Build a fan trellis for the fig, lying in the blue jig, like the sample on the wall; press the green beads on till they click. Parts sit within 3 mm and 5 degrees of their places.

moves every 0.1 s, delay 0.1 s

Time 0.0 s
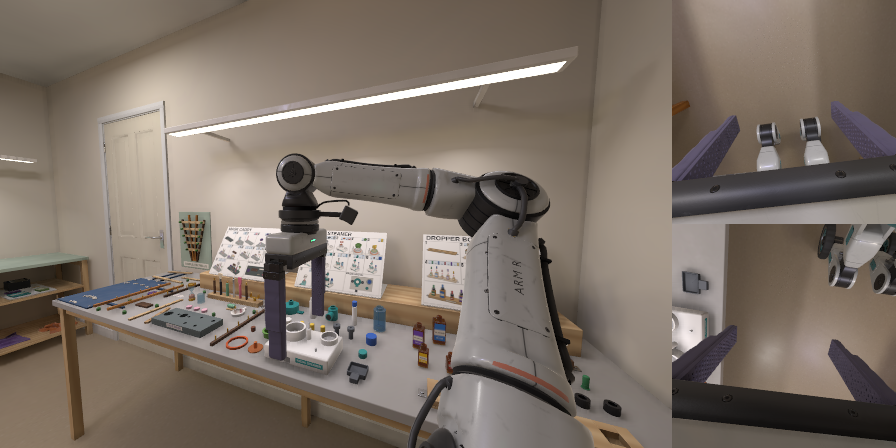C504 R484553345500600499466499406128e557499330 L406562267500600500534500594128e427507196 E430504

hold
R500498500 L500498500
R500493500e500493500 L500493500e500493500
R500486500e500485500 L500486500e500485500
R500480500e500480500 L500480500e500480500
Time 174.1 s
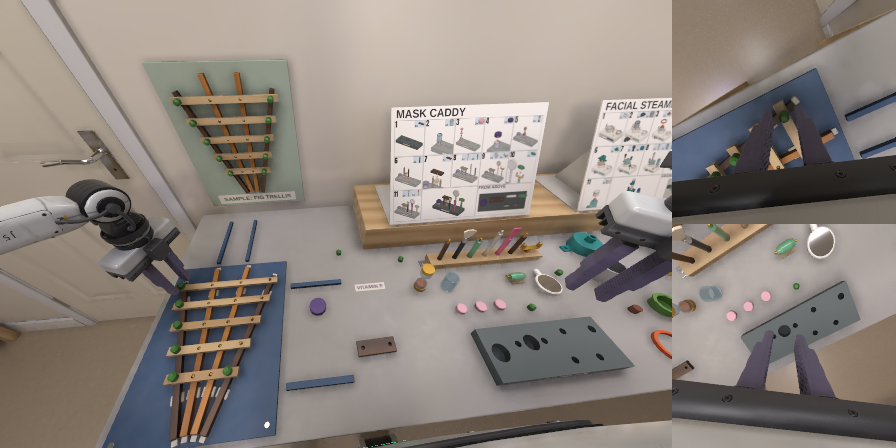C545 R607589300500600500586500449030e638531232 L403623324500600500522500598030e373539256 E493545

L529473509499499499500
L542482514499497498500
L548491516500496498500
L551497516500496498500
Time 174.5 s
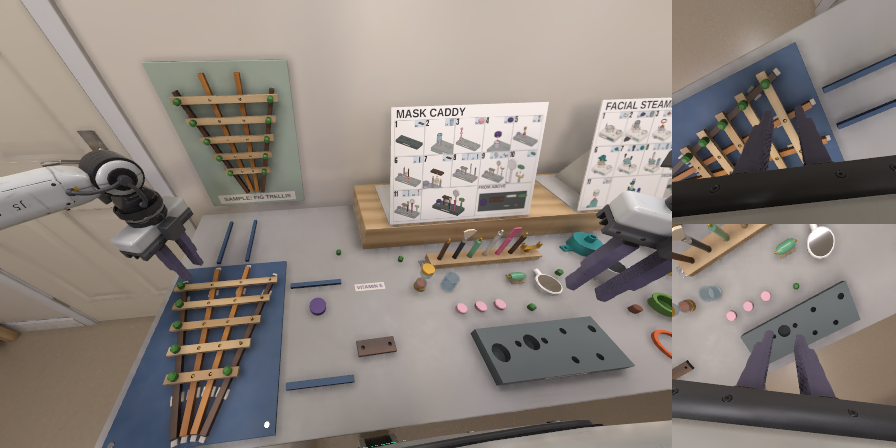C545 R607589300500600500586500449030e638531232 L419614329502600500518500598030e379537265 E493545

L552499517500496497500
L552500517500496497500
L552500517500495497500
L552500517501495497500
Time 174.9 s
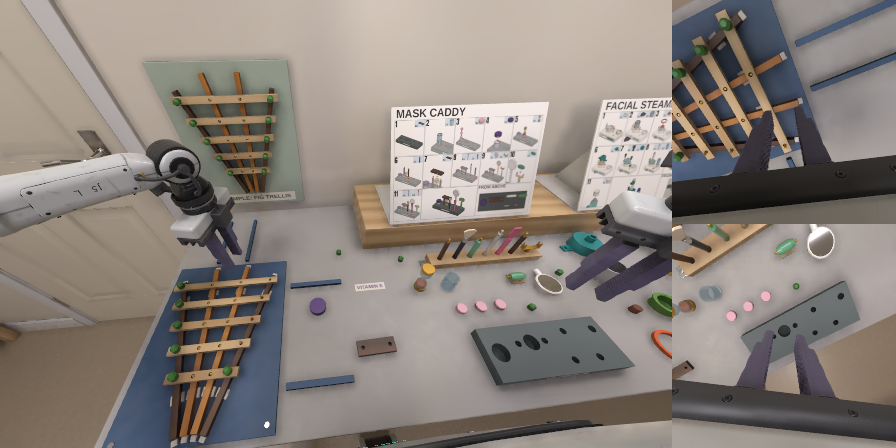C545 R607589300500600500586500449030e638531232 L442614336506600499511500599030e392538278 E493545

L551500516501496497500
L551500516500496497500e534500521
L552500517500496497500
L552500517500496497500
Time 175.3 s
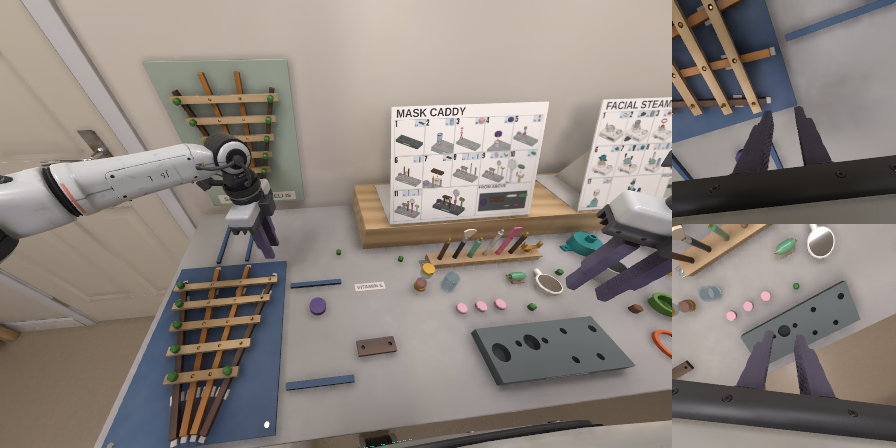C545 R607588300500600500586500449030e638531232 L465614344510600500505500600030e408538289 E493545

L551500516500496497500
L551502516501495497500
L551504517501496497500
L549511516501497498500
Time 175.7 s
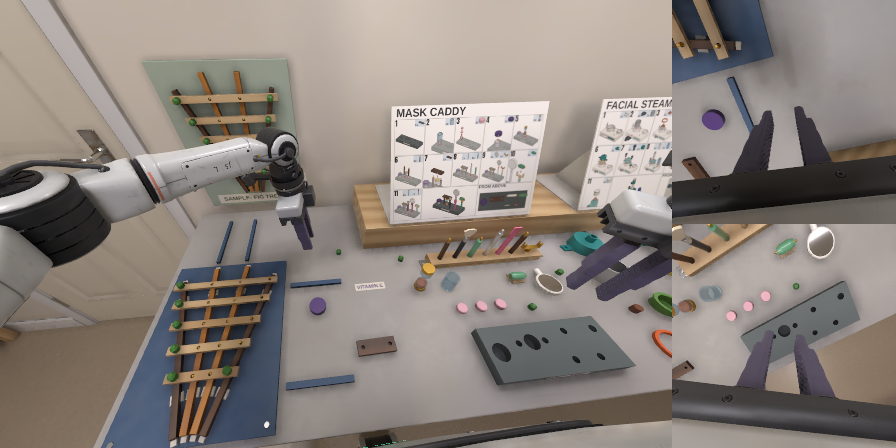C545 R607588300500600500586500449030e638531232 L487614351514599500498500600030e428541295 E493545

L544517514501497498500
L528522509
L512522504
L503515501
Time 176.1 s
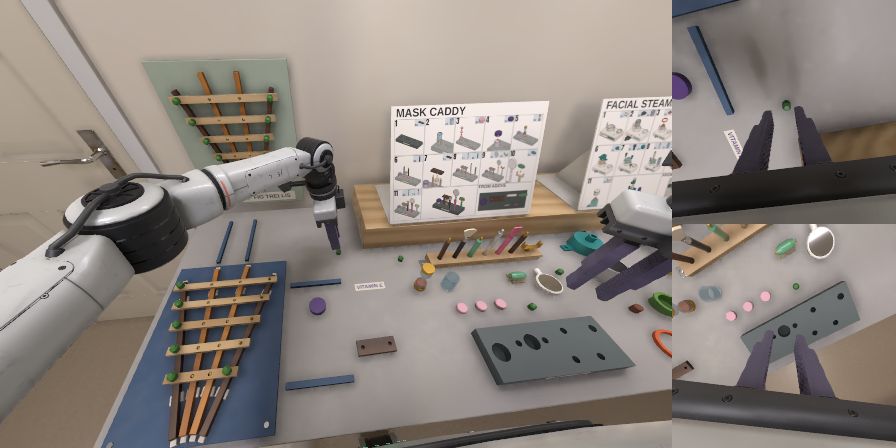C545 R607588300500600500586500449030e638531232 L500623355516599500496500600030e444546295 E493545

hold
L499500501500500500500
hold
L500500500
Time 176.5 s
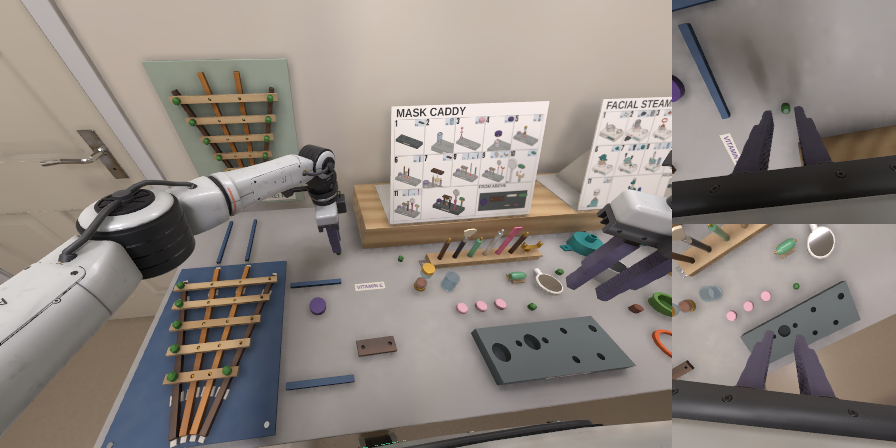C545 R607588300500600500586500449030e638531232 L501624355516599500496500600030e445547295 E493545

hold
hold
L501509502
L502517503
L503521502
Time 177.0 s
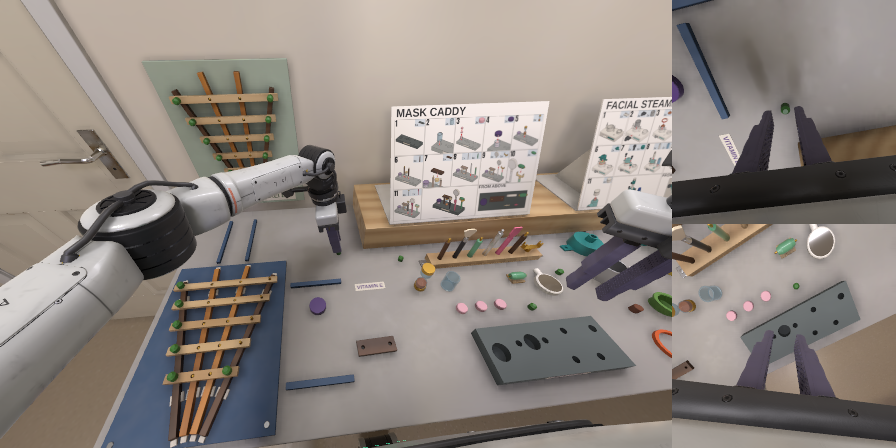C545 R607588300500600500586500449030e638531232 L501627355516599500496500600030e448549295 E493545

L502519501
L502511500
hold
L500500500
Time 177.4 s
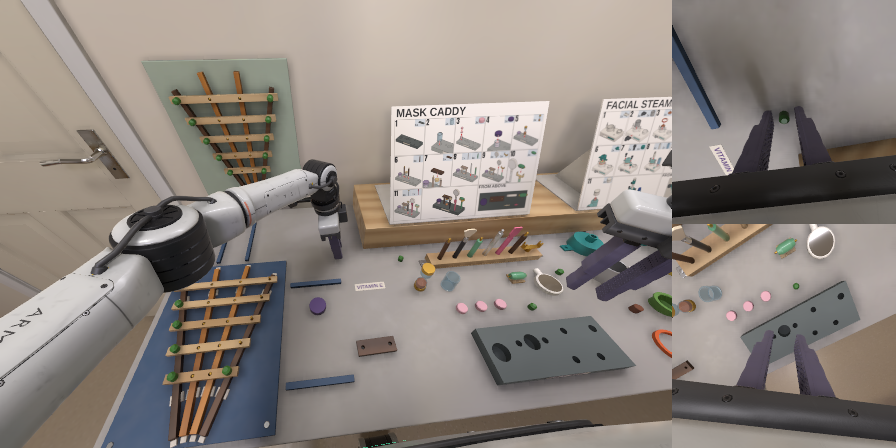C545 R607588300500600500586500449030e638531232 L502633356516599500496500600030e450552294 E493545

L500500500500500500470
hold
hold
hold
hold
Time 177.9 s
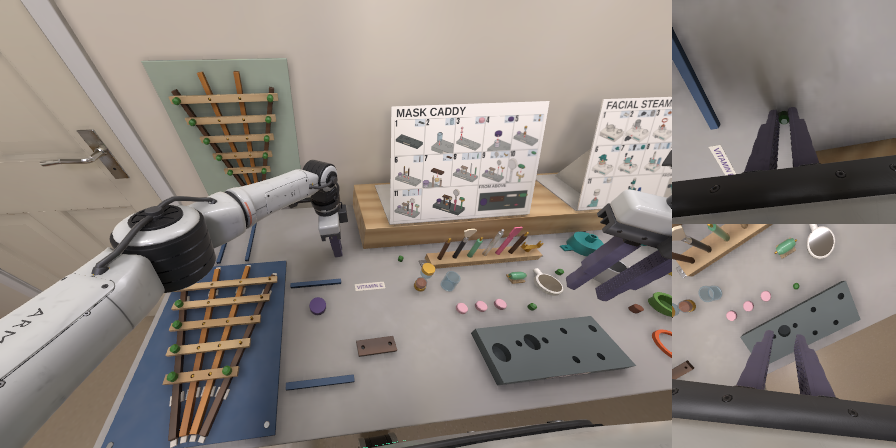C545 R607588300500600500586500449030e638531232 L502633356516599500496500600014e450552294 E493545

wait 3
L498490500
L496478499
L491467494
L486462487
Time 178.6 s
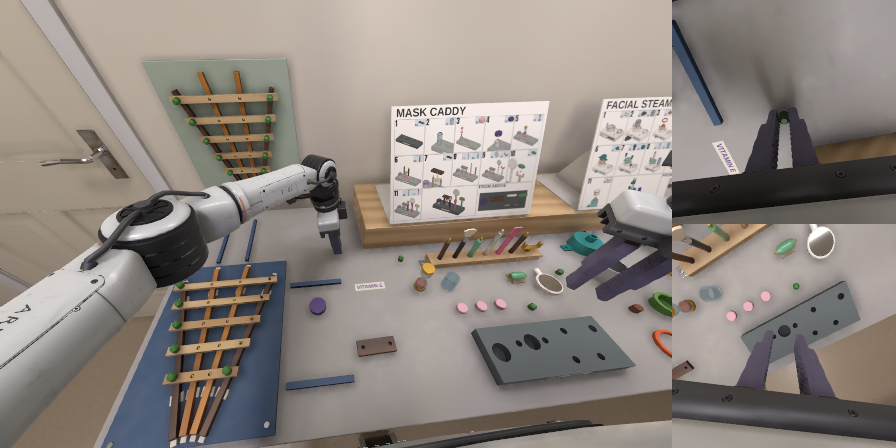C545 R607588300500600500586500449030e638531232 L501627355516599501496500600014e444547295 E493545

L477467477
L471478467
L468488461
L467494458
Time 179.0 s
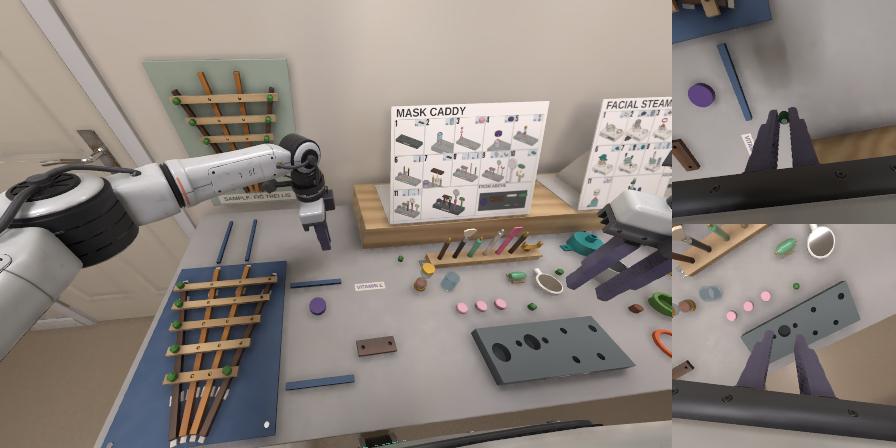C545 R607588300500600500586500449030e638531232 L490614344516599502496499600014e420540293 E493545

L467498458
L467500458
L467501458
L467501458
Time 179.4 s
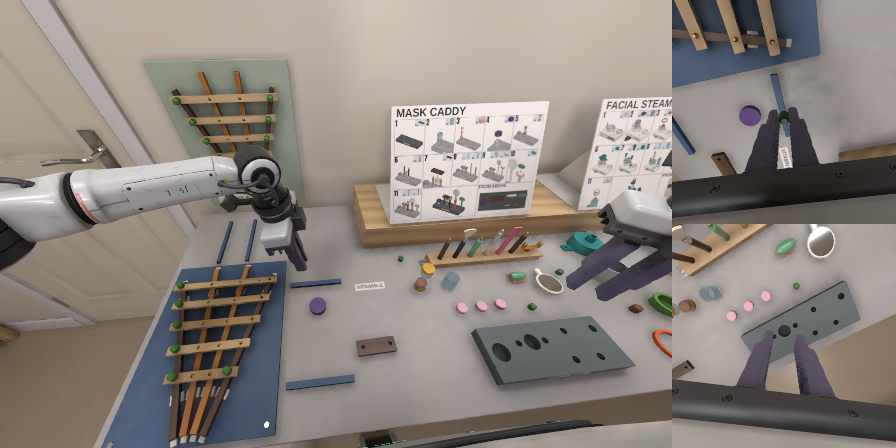C545 R607588300500600500586500449030e638531232 L476613326516599502496499600014e399539284 E493545

L467501458e462494472
L467501458
L467502459
L467505459
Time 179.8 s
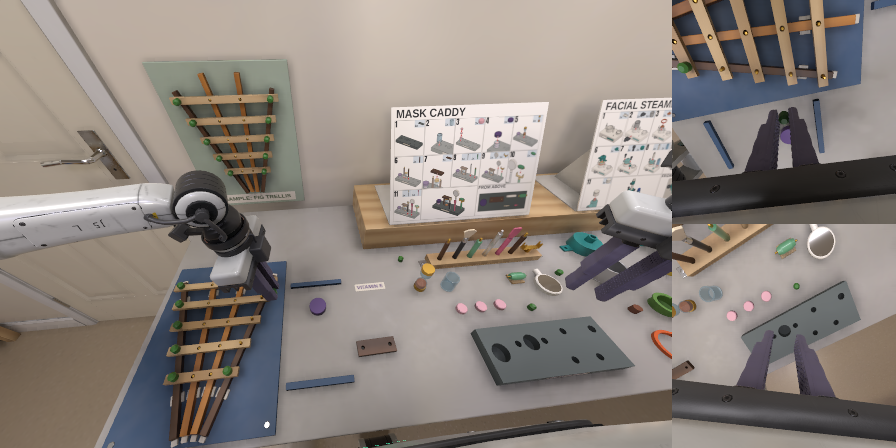C545 R607589300500600500586500449030e638531232 L462614308516599502496499600014e383538270 E493545

L469509460
L473514463
L485519476
L496520491
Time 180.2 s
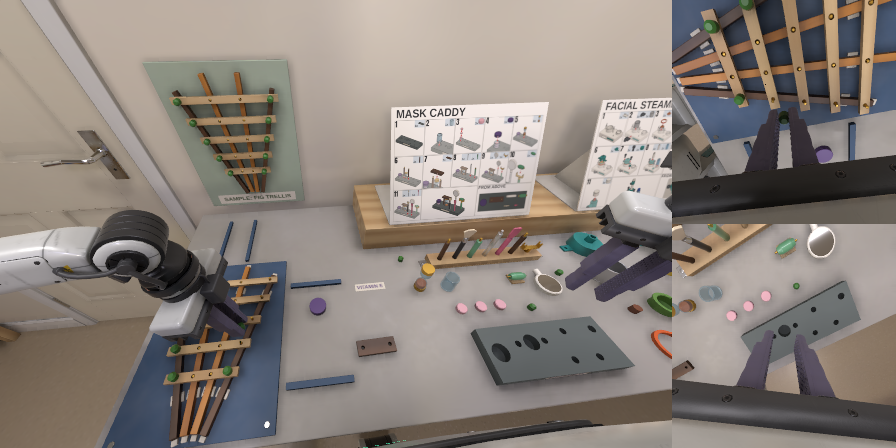C545 R607589300500600500586500449030e638531232 L450619292516599501496500600014e373540256 E493545

L501513499
hold
L500501500
hold
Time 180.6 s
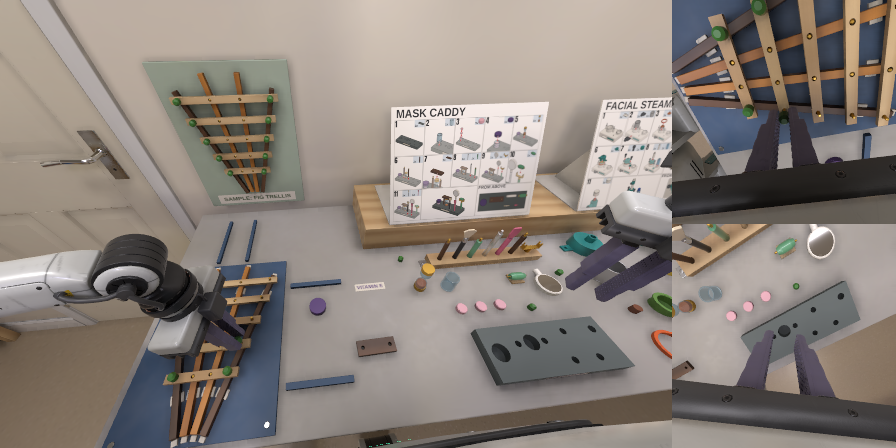C545 R607589300500600500586500449030e638531232 L450623291516599500496500600014e373542256 E493545

hold
L500501501501500500500
L501502501
L501503500
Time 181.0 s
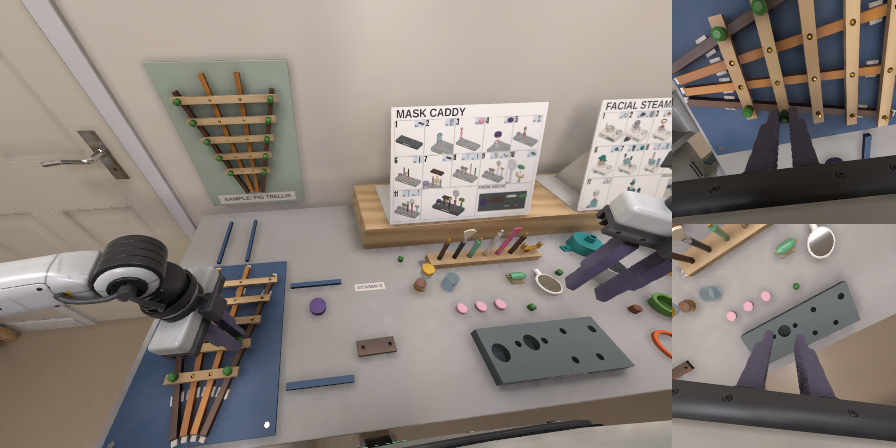C545 R607589300500600500586500449030e638531232 L450624291516599501496500600014e373542256 E493545

L500504501
L500504501
L500504500
L500504499
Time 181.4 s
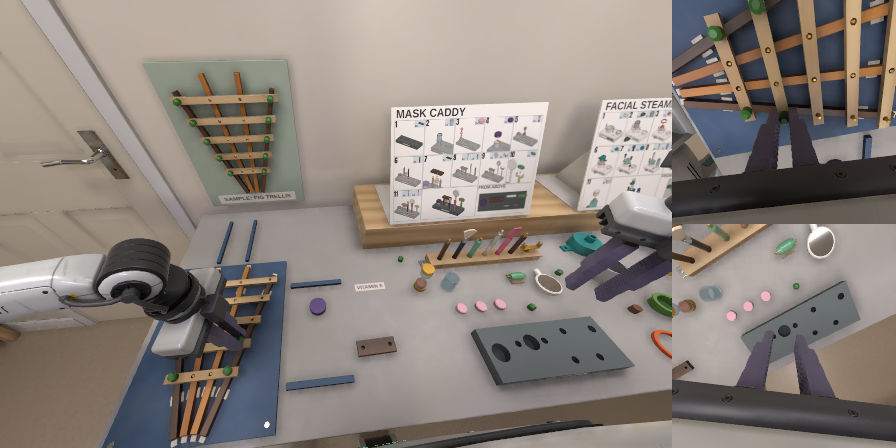C545 R607589300500600500586500449030e638531232 L450625291516599501496499600014e374543257 E493545

L500504500
L500502500
hold
hold
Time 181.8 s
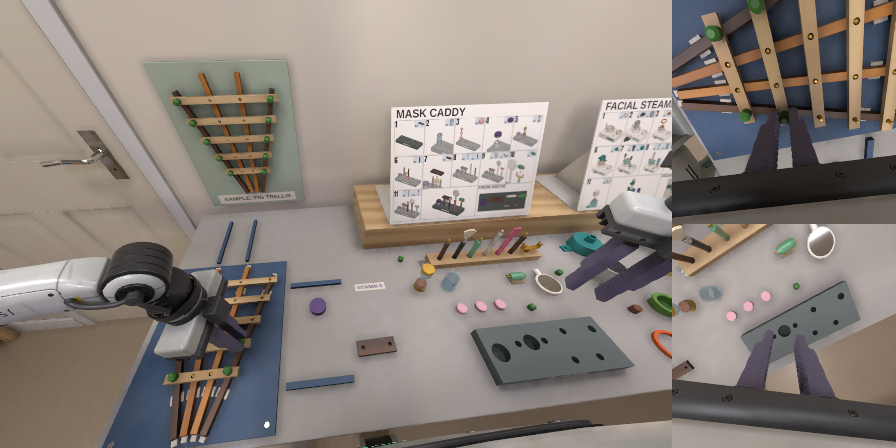C545 R607589300500600500586500449030e638531232 L450626291516599501496499600014e374543257 E493545

hold
L500503500
L500505500
L500506500
L500507500
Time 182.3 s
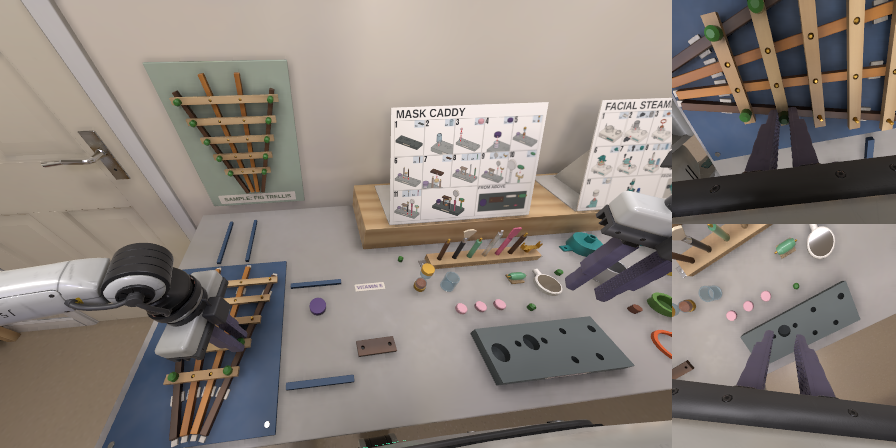C545 R607589301500600500586500449030e638531232 L450627291516599502496499600014e374544257 E493545

L500507500
hold
hold
hold
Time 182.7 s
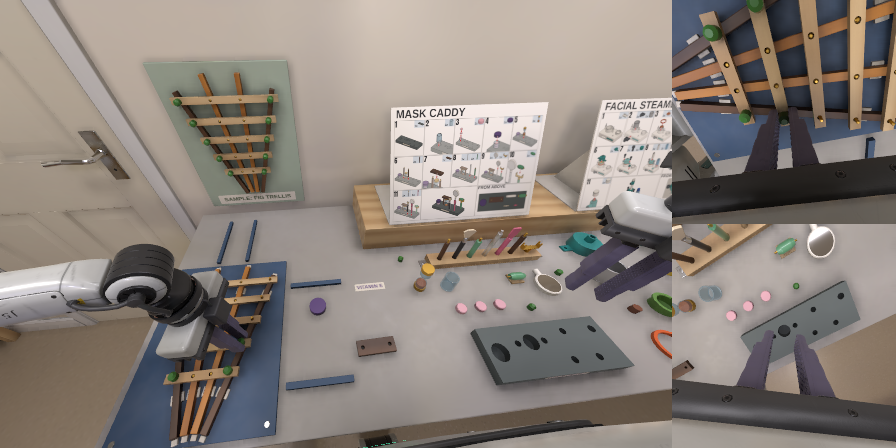C545 R607589300500600500586500449030e638531232 L450627291516599501496499600014e374544257 E493545

L499503500
L499500500
L500499500
L500497500
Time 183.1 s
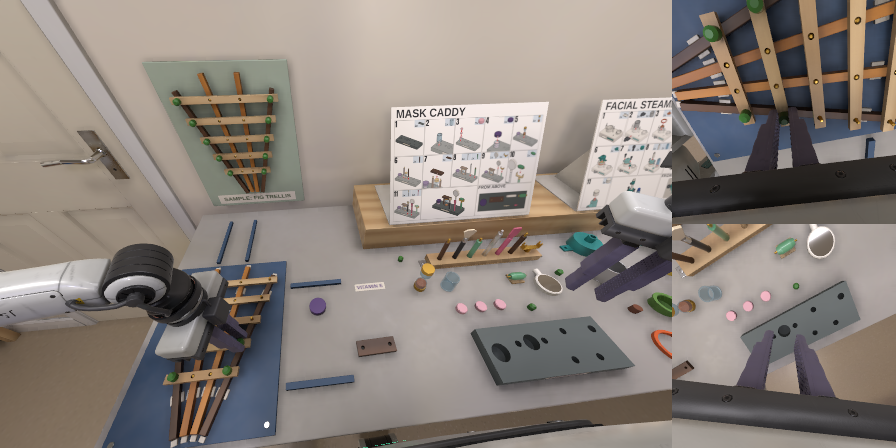C545 R607589300500600500586500449030e638531232 L450627291516599501496499600014e374544257 E493545

hold
hold
hold
L500501500
L500502500500500501516
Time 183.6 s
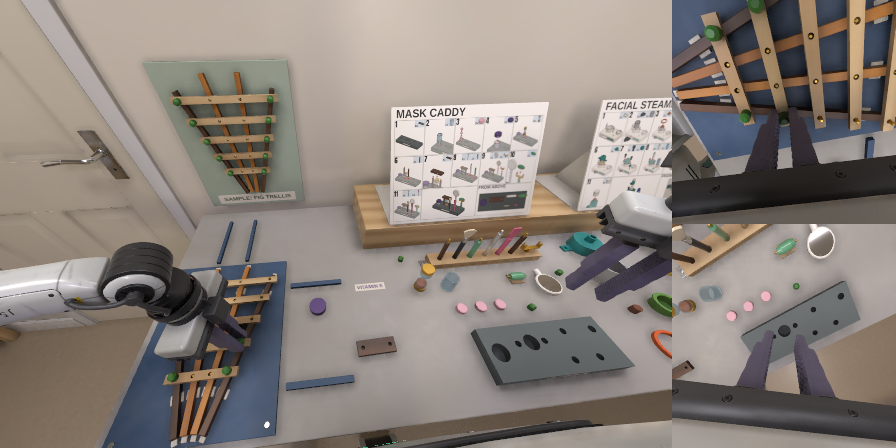C545 R607589300500600500586500449030e638531232 L450627291516599501496499600014e374544257 E493545

L500502500
L500501500500500500500
hold
hold
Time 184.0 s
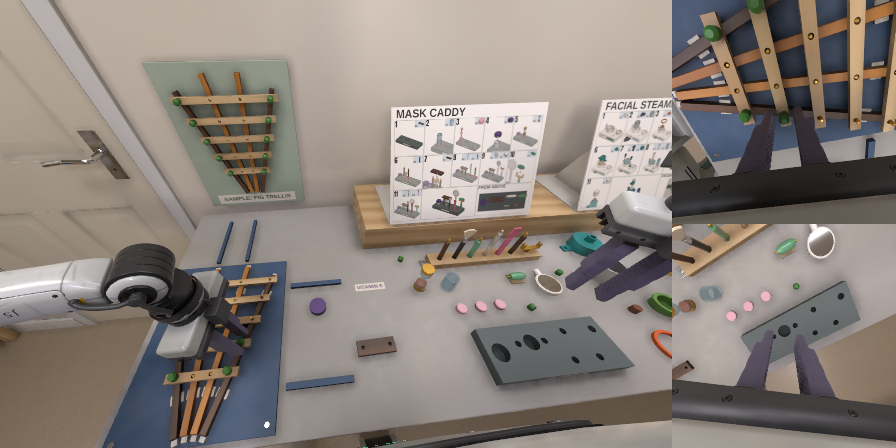C545 R607589300500600500586500449030e638531232 L450627291515599501496499600030e374544257 E493545

hold
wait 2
R504508503 L499490500
R508517507 L496480499e495488494
R512528511 L487471497e491483485
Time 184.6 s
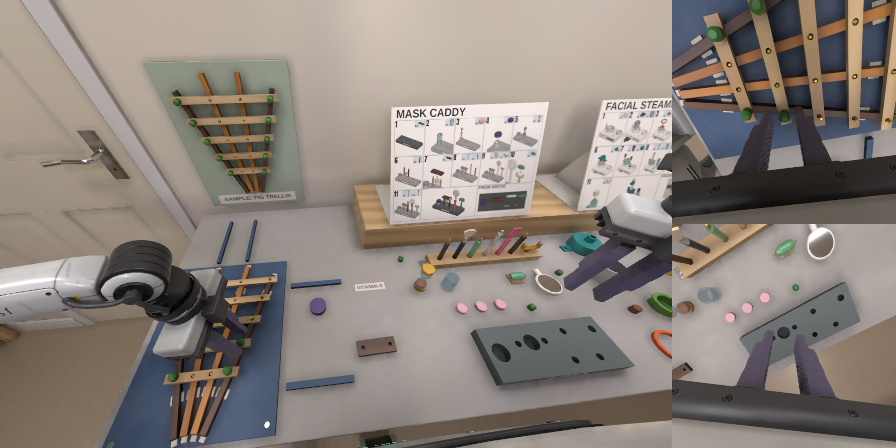C545 R610594303500600500586500449030e638531232 L448622291515599501496499600030e373542256 E493545

R516536514 L477467495500500501500
R518541516 L467470491500500502500
R518542516 L459476488499500503500
R517541515 L455480487499500504500
